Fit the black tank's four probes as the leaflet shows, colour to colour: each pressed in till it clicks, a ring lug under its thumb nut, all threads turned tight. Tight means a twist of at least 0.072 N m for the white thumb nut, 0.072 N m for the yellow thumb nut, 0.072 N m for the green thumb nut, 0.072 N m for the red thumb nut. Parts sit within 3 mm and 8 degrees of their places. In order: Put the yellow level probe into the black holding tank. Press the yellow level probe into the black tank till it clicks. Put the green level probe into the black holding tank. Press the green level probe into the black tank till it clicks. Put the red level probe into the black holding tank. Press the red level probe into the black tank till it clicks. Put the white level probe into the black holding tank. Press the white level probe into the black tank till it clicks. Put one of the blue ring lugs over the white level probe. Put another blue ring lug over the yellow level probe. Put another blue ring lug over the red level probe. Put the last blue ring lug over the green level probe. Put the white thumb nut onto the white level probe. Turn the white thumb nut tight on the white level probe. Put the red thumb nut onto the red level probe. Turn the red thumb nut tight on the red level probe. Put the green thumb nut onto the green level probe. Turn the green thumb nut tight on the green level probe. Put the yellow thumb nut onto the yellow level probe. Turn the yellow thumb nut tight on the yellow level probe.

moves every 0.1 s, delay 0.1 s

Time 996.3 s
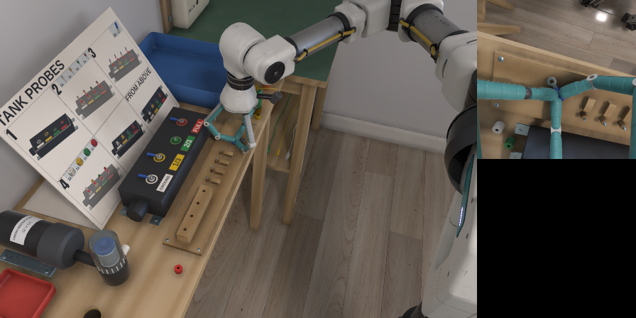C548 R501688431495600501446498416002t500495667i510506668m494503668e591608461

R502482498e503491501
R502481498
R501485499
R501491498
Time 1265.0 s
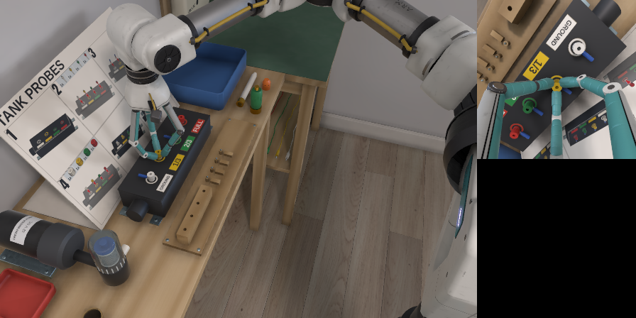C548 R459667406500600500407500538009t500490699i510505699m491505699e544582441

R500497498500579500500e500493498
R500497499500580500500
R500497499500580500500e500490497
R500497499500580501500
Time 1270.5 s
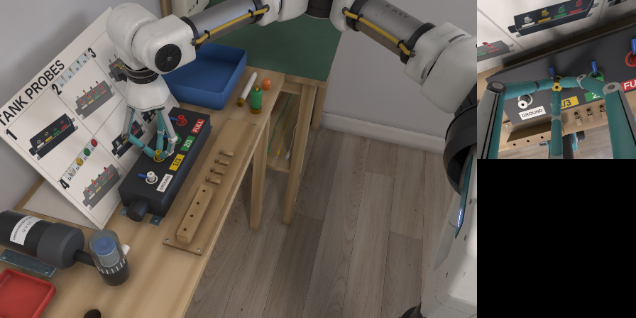C548 R459667406500600500596500529009t500489699i510505699m490506700e544591443

R501498499500572500500
R501498499500577500500i486494495
R501498498500579500500t500511496i485493494m515491494e499497499
R501499498500579500500t500513496i483493493m516490493
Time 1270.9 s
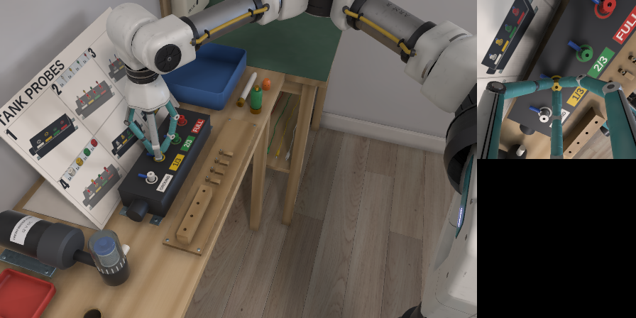C548 R459667406500600500586500449009t500489699i510504699m491506700e544589443

R501498498500579501500t500513495i482493492m517489492e499495499
R501498498500579500500m516488492
R500498498500579500500i482495493e500495499
R500498498500580500500m516487492
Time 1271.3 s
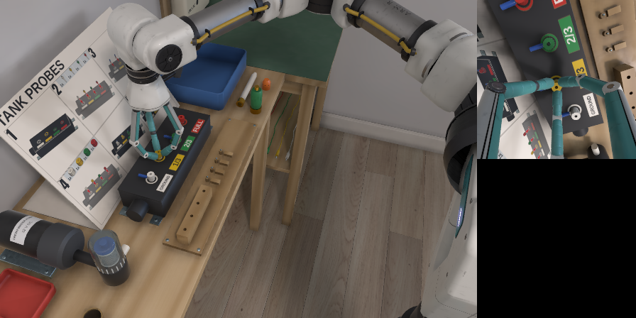C548 R459667406500600500515500401009t500489699i510504699m491506699e544588442

R500498498500580500500e500495499
R500498498500579500500
R500498499500579500500e500494499
R500498499500579500500
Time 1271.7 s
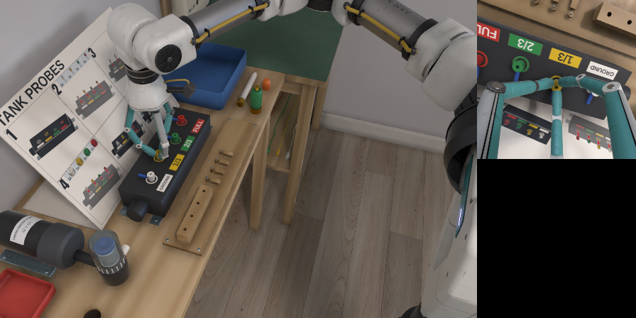C548 R459667406500600500433500426009t500489699i510504699m491506699e544586442

R500498499500579500500i481496493m516487492e499493498
R500498499500579500500
R500498499500579501500
R500498499500580501500e500494499
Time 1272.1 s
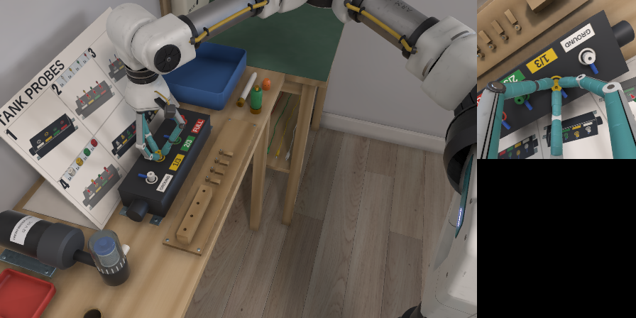C548 R459667406500600500400500506009t500489699i509504699m490506699e544584442

R501498499500580501500
R501498499500579500500
R501498499500579500500e498493497
R500498499500579500500
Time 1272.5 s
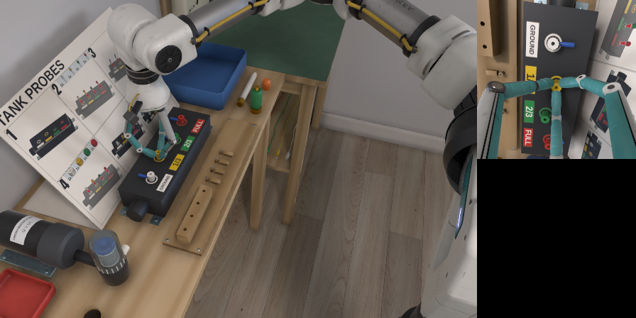C548 R459667406500600500441500581009t500489699i509505699m490505699e544582441

R501498499500579500500e499491497
R501498499500579500500i484492493m519491492
R501498499500579500500t500512496i485489493m520493492e501491498
R501498499500566500500
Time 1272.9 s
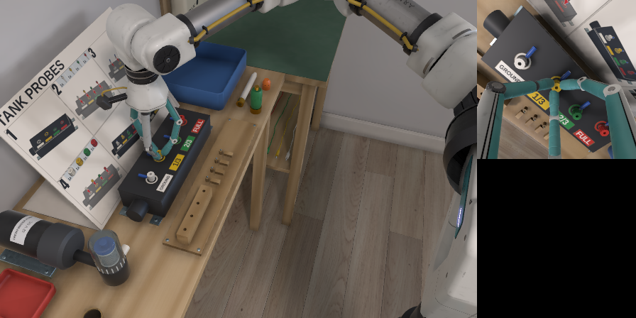C548 R459667406500600500526500597009t500490698i508508699m489503699e543579440

R501497499500543501500
hold
hold
Ri485489493m520493492
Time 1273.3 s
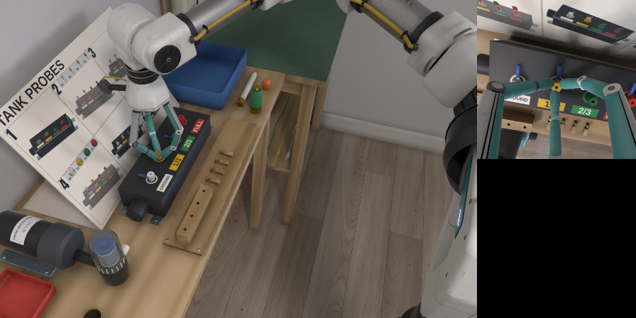C548 R459667406500600500559500581009t500489699i508507699m489504699e544577440

hold
R501498499501496500500t500509497i488492495m515495494
R501498499501476500500t500503499i496497498m505498498
R501498498501453500500t500499500i500501500m499500500e499506501
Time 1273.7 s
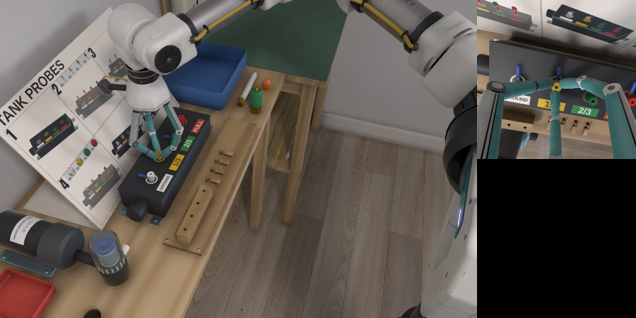C548 R459667406500600500554500584009t500489699i509507699m489504700e544578440

R501498499500435499500t500499500i501501500
R501498499500427499500t500498500i501501500m499501500
R500499499500424499500t500498500i502500500m499502500e499511502
R500499498500423500500t500498500i502500500m498502500
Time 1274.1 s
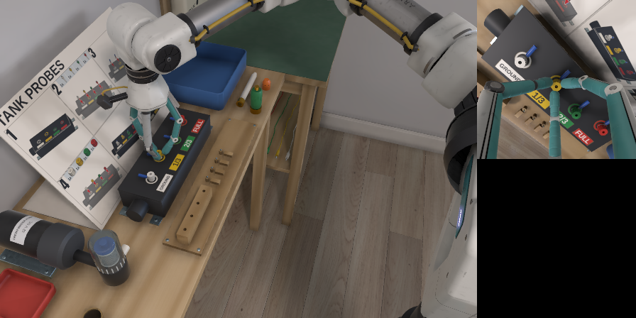C548 R459667406500600500482500598014t500486699i510508699m487505700e544580441

R500499498500423500500e499507501
R501499498500423500500i502500500m498502500
R501499499500423500500t500499500i502500500m500502500
R501499499500423500500e500509502
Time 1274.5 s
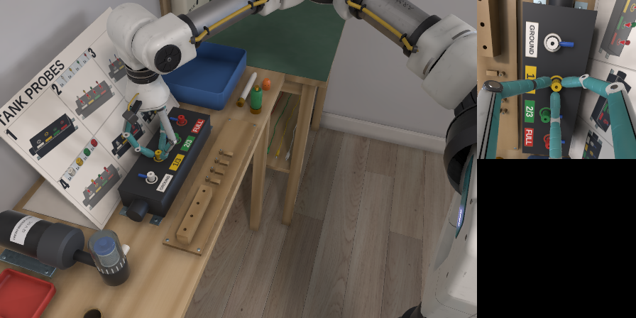C548 R459667406500600500413500550018t500485699i513508699m485507700e544583442

R501499499501423500500
R500499498501423500500i501500500e498507500
R500499498501423500500
R500499499501423500500e498506500
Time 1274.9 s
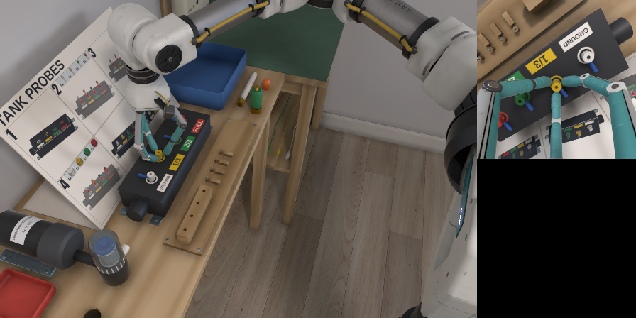C548 R459667406500600500406500466019t500484699i514508699m486508700e544585442

R501499499500423499500
R501498499500423499500e499505500
R501498499500423499500
R500499499500423500500e500506501
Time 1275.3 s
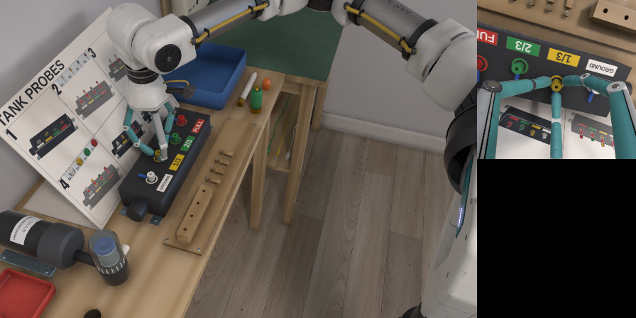C548 R459667406500600500464500407020t500484699i514508699m486508700e544587442

R500499498500423500500
R500499499501423500500e501504501
R501498499501423500500
R501498499501423500500
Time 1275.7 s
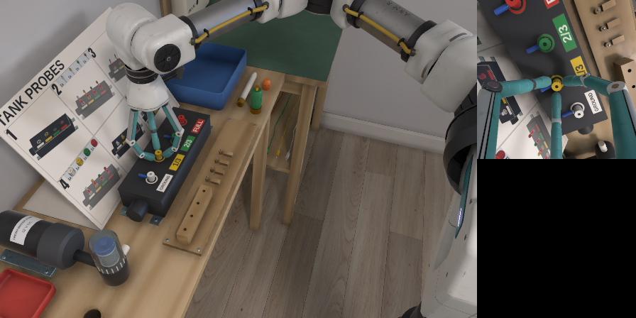C548 R459667406500600500548500412020t500484699i514508699m486508700e544588442

R501499498500424500500e500506501
R500499498500424500500
R500499498500423500500e499504500
R501498499500427500500
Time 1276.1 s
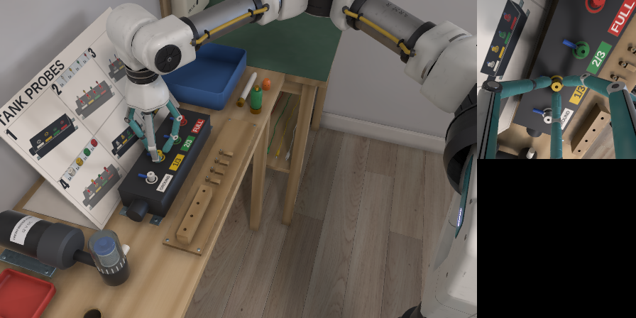C548 R459667406500600500598500479020t500484699i514508699m486508700e544590443

R501499499500447500500
R501499499500470500500
hold
hold
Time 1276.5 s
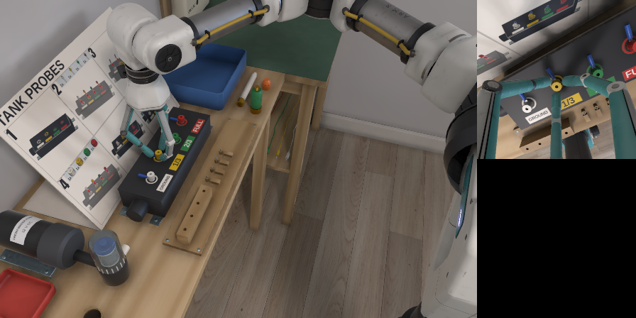C548 R459667406500600500597500525020t500484699i514508699m486508700e544591443

hold
hold
Rt500504501i496497500m505497500
hold
Rt500504500i496497500m505498500
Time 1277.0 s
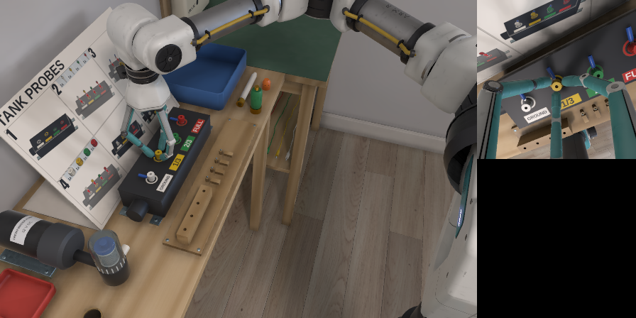C548 R459667406500600500597500526013t500487700i512507700m489506700e544591443

Rt500506500i495498500m501500500
Rt500506498i494497498m507497497
Rt500509496i489494495m512493494
Rt500510496i487492494m515492494
Rt500510496m513493495
R501498499500513500500
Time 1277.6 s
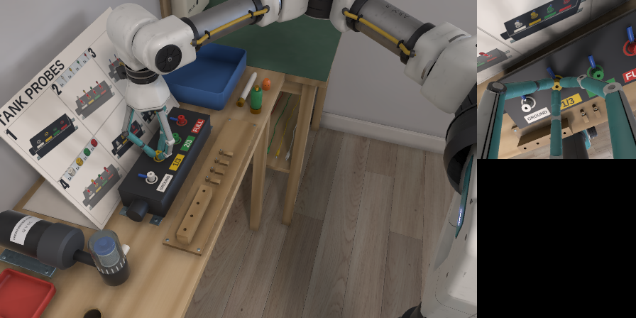C548 R459667406500600500597500526009t500489699i510506699m491505699e544591443

R500498500500536500500i487492494m513493495e501496500
R500498500500558500500i486492494m514493495
R501498500500570500500t500511496
R501498499500575500500t500512495i484491493m516492493e499496499
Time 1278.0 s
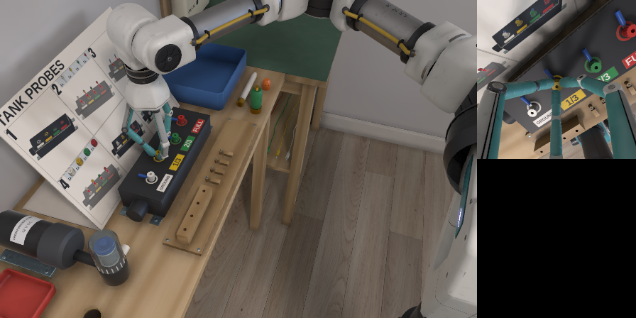C548 R459667406500600500599500486009t500489699i510506699m490505699e544590443

R501498499500576500500t500513495i483490492m518491492
R501498499500577500500
R501498499500577500500e499497499
R501498499500577500500
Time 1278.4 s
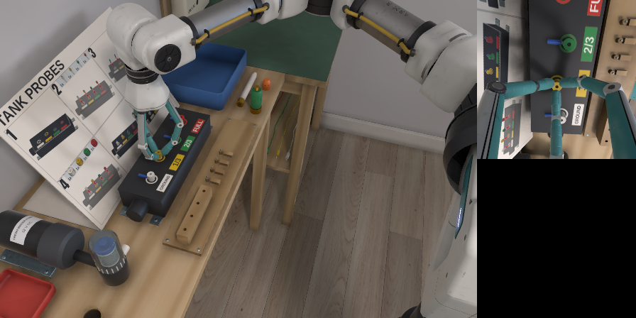C548 R459667406500600500554500416009t500490699i510506699m491505699e544589443

R501498499500577500500e500494499
R501498498500577500500
R501498498500577500500
R501498498500577500500e500495499
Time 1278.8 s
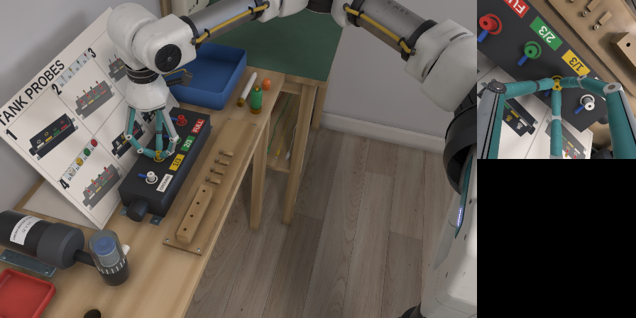C548 R459667407500600500471500404009t500490699i510506699m491505699e544587442

R501498498500577500500
R501498498500577500500e499493498
R501498498500577500500
R500498498500577500500e499494498
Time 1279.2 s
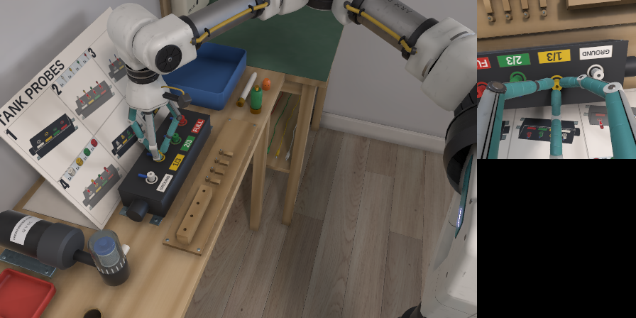C548 R459667407500600500409500459009t500490699i510506699m491505699e544585442

R500498498500577500500
R500498498500577500500e500492498
R500498498500577501500
R500497498500577501500m518492493
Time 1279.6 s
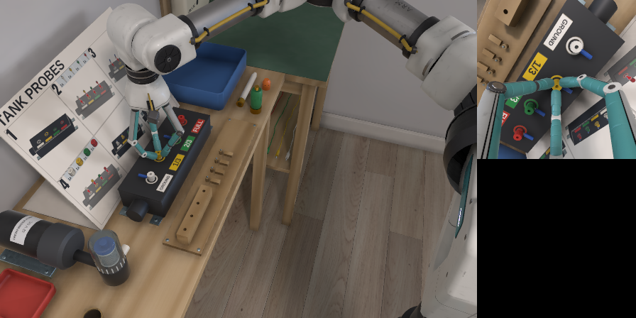C548 R459667406500600500410500543009t500489699i510506699m491505699e544582441

R500497498500576500500e501494499
R500498499500577500500
R499498499500577500500e499492497
R499498499500577501500t500512496i481492492m516490493
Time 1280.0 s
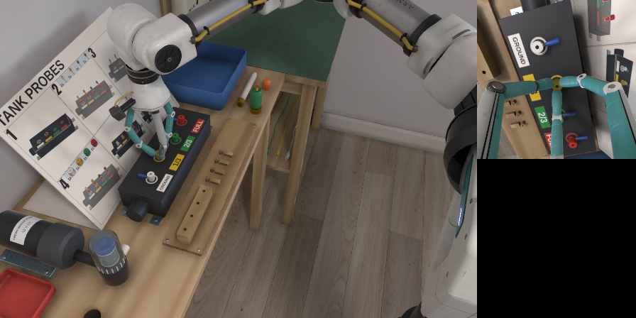C548 R459667406500600500474500596009t500490699i511504699m492507699e543580441

R500497499500577501500i480495493m515487493e500492498
R500498499500564500500i480498493m513484493
R500498500500541500500i479499493m513482493
Rt500507498i484503495m507484495
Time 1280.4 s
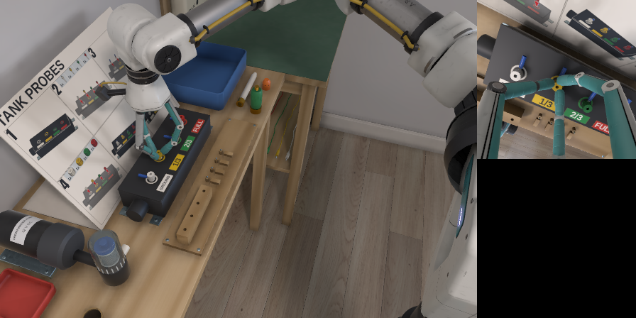C548 R459667406500600500551500586009t500490699i511501698m494509699e543578440

R501498499501507500500t500508498i483504495m507483495
R501498499t500510497i481503494m509481493
Rt500512496i479503493m512480492
Ri478502493
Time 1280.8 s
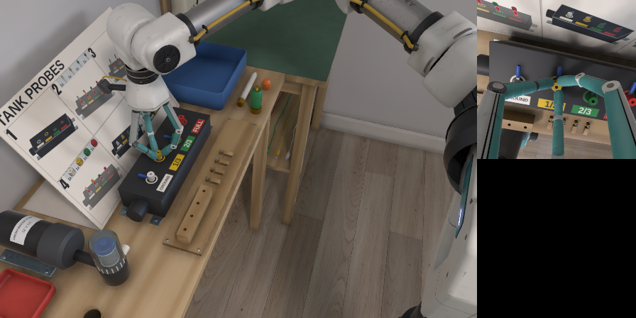C548 R459667406500600500559500581009t500489699i511502699m492508699e543578440

Ri478503493m512480492
Rm512479492
Rm511479492
R502497499
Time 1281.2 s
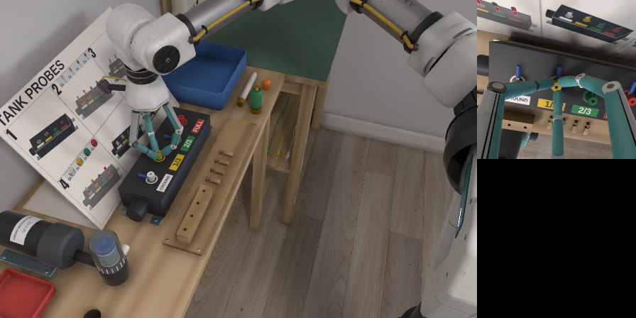C548 R459667406500600500559499581008t500489699i508507699m492507699e543578440

Ri484493494
R500498499t501514495i499487498m512484493
Rt500514495i502490500m515503497
Rt500514495i501491499m515503496
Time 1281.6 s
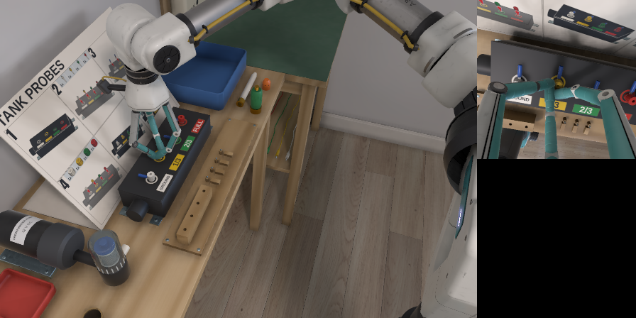C548 R459667406500600500559500581006t500491699i492504693m494491696e543578440

hold
R501499501500496500500t500497501i517504506m495513503
R501498502500478500500t500492501i521506506m491516504e501501501
R501498502500456500500i521506506m492515503
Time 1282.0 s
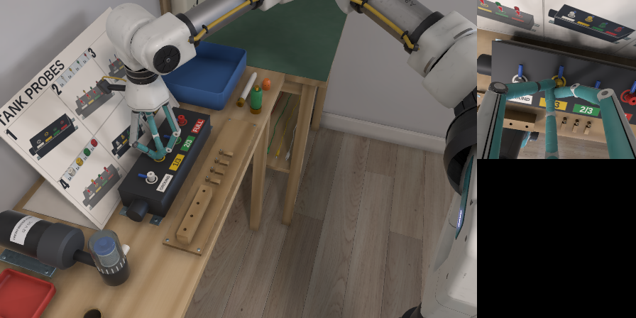C548 R459667406500600500557500582005t500491699i494504694m492495697e544578440

R500499501500439500500i522505505m496508501
R500501499500431500500i518504505m498502500e499509502
R500501499500428500500i519504505
R500500499501428500500i504501501m500501500
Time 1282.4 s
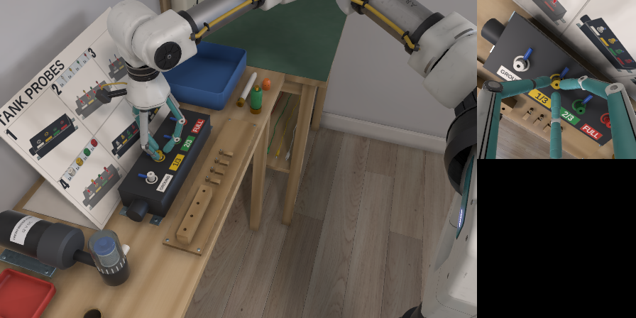C548 R459666406500600500497500600022t500484700i518509700m486507699e544580441

R501498498501428500500i495499499
R501498498500428500500i493498499e499507501
R501499498500428500500
R500499499500428500500
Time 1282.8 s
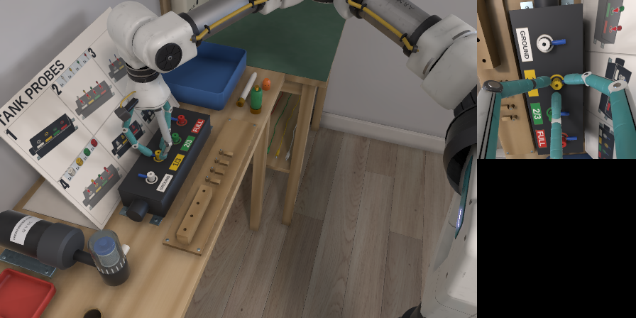C548 R459667406500600500425500566021t500484700i516508700m486508699e544582441

R501499499501428500500
R501500499501432500500e499507501
R500501499500451500500
R500501499500473500500
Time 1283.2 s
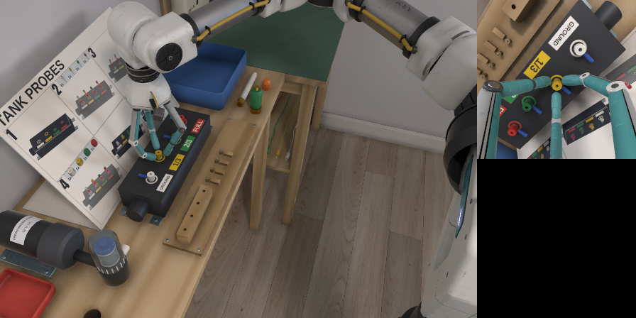C548 R459667406500600500400500494020t500484700i515508700m486508699e544584442

R500501499
hold
hold
hold
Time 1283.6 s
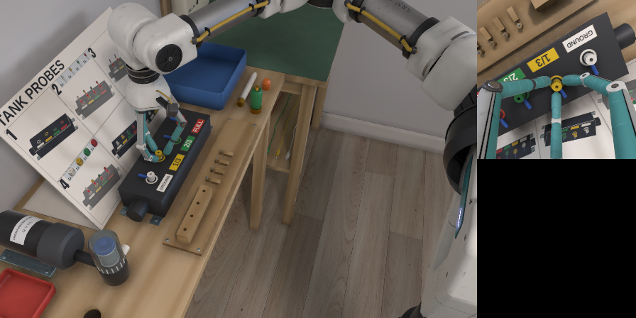C548 R459667406500600500402500479020t500484700i515508700m486508699e544585442

Rt500503500i496499500m502499500
Rt500505500i494497500m504498500
Rt500505500
Rt500505500i495497499m504498500
Rt500502499i497498498m502499499
Rt500508497i489494495m509495496
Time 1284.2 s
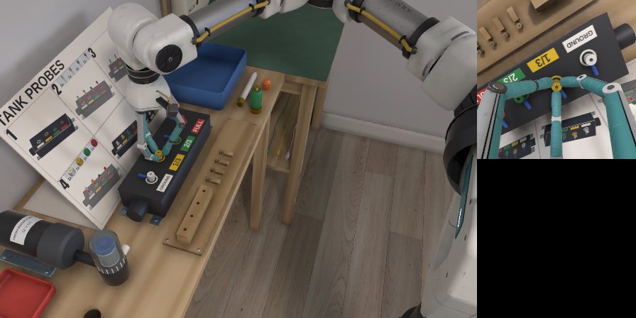C548 R459667406500600500402500479009t500490699i509506699m490506699e544585442

Rt500513494i482489492m517490492
Rt500517493i478487490m521488491
R501498499500501500500
R500498499500509500500
R499498499500519500500t500510497i485490494m513492495
R499498500501526500500
R499498499501530500500
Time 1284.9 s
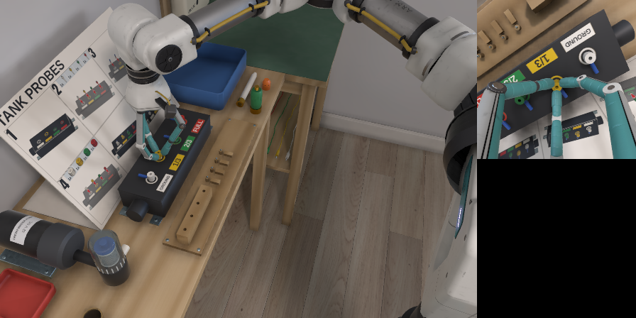C548 R459667406500600500400500491009t500489699i510505699m491506699e544585442

R500499499500531500500t500511496i483492493m512492495
R500499499500531500500t500512496i481493493e498497498
R501499499500531500500t500514495i478493492m512490494
R500498499500531500500t500516494i475493490m514488493
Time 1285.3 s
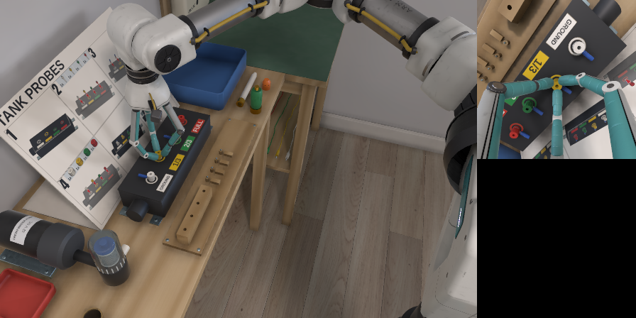C548 R459667407500600500403500525009t500489699i512503700m493507698e544584442

R500499499500531500500t500517494i474494490m514486493
R501499500500531500500m514485492
R501499500501531500500i475497490m513484492
R501498500501530500500e500496499
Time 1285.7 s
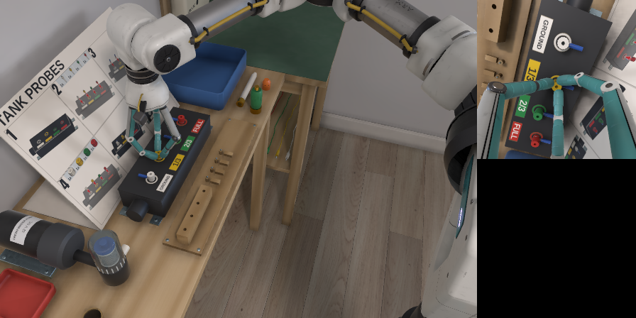C548 R459667406500600500417500557008t500490699i511500699m493508698e544583441

R501498500501522500500i474500491m511481492
Ri473502491m510479492
hold
Rt501516494i472504491m509477492
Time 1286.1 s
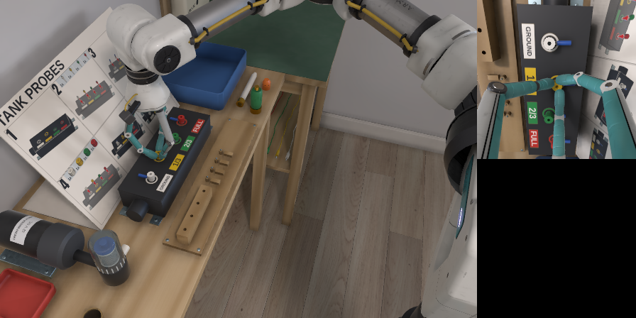C548 R459668406500600500433500574008t500490699i511499699m494509698e544582441

hold
Rt501516494i472505491m509476492
Rt500508497i488499496m506490496
Rt500501500i500499500m501500500
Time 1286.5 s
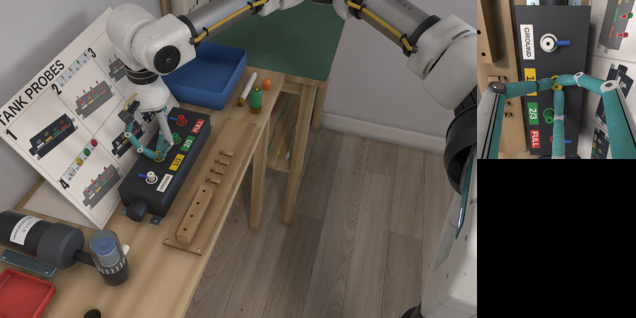C548 R459667406500600500433500574008t500490699i511500699m493508698e544582441

Rt500499500i501500500m500501500
Rt500499500i501502500m498501500
R500499499t500498500m497501500
Rt500498500i500503500m497501500
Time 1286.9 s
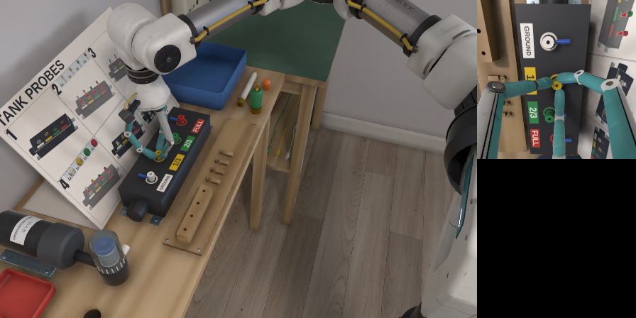C548 R459667407500600501433500574013t500487699i515499699m493510698e544582441

Rt500497500i501503500
Rt500499499i501503499
hold
Ri500502500m498499500
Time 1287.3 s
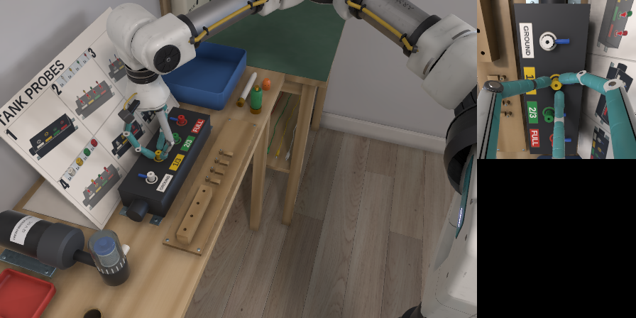C548 R459667407500600501433500574017t500485699i515503699m491511698e544582441

R501499498500489500500t500499501i499503501m497498501
R501498497500471500500i499504501m496498501
R501498497500454500500e500505501
R501498497500443500500i499502500
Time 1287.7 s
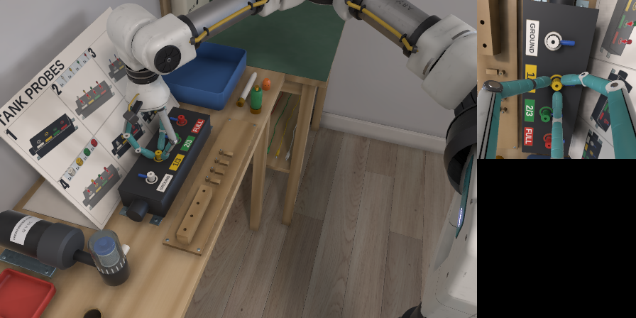C548 R459667406500600501417500556019t500484700i514507699m487508699e544583441

R501499498500439500500m499500500
R500499498500438500500i500501500e499507501
R500499499500448500500
R500499499500467500500
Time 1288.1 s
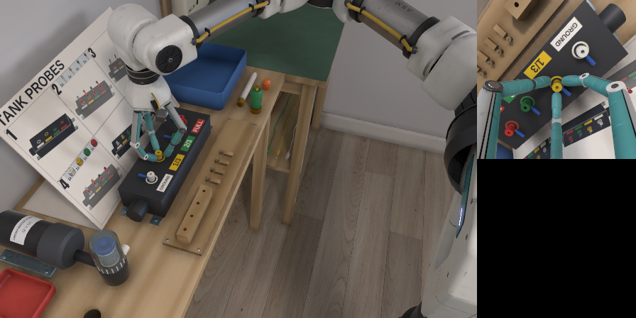C548 R459667406500600500400500492019t500484700i514508699m486508699e544585442

hold
hold
hold
hold
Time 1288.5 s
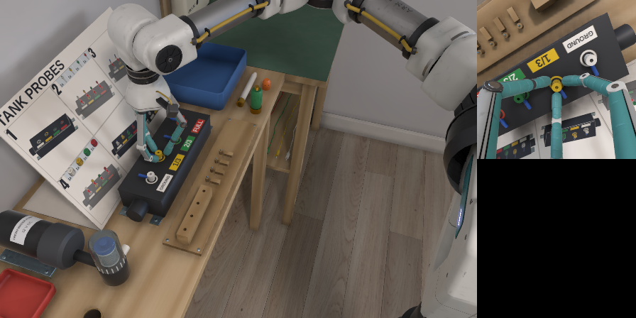C548 R459667406500600500402500479019t500484700i514508699m486508699e544585442

Rt500503500i497499500m502498500
Rt500506500i496498500m504497500
Ri496498500
Rt500506500i496497500m504498500
Rt500503499i497498499m504498499
Rt500509496i489494495m511493495
Rt500515493i481489491m519489491
Rt500517493i479488490m521488490
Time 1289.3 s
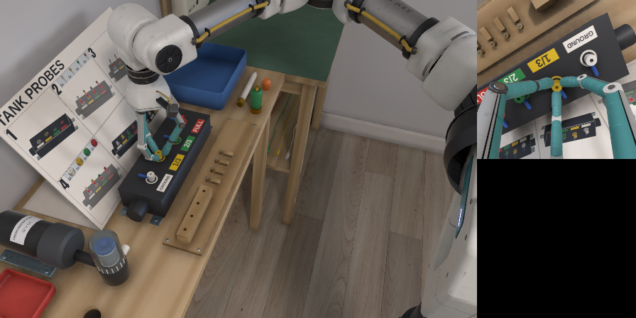C548 R459667406500600500402500479010t500490699i510506699m490506699e544585442

R500498499500501500500i480489491m520488491
R499498499500509500500m520487491
R498498500500519500500t500515494i479491491
R499498500500527500500
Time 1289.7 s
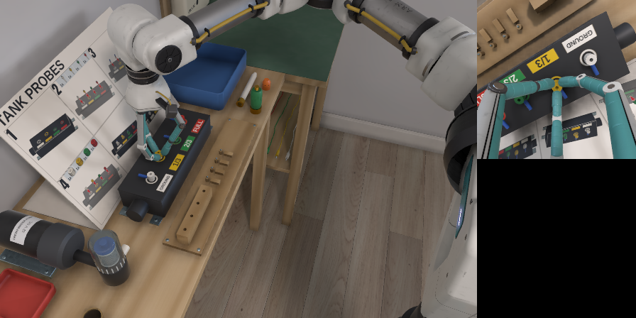C548 R459668406500600500401500487009t500490699i511504699m491507699e544585442

R499498500500530500500e500496499
R500498500500531500500i478493491m517486491
R500498499501531500500m515485492
R500498499501531500500
